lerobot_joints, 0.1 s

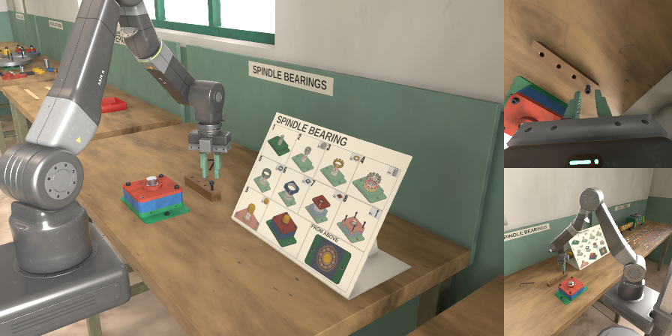R joints -26 43 91 0 47 -17, 521 157 77, -1 0 -100, 68 -74 -1, 25. Torso joints 536. Base. Camera -71 -929 576, 52 77 -37, 83 -56 -2
{"j1.pos": -26.3, "j2.pos": 42.9, "j3.pos": 90.5, "j4.pos": 0.3, "j5.pos": 46.8, "j6.pos": -16.6, "grip.pos": 23, "t1.pos": 535.9, "forward.pos": 0.0, "left.pos": 0.0, "turn_left.pos": 0.0}

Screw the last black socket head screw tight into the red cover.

{"j1.pos": -26.5, "j2.pos": 44.4, "j3.pos": 91.3, "j4.pos": 0.0, "j5.pos": 44.4, "j6.pos": -16.2, "grip.pos": 23, "t1.pos": 535.9, "forward.pos": 0.0, "left.pos": -0.1, "turn_left.pos": 0.0}
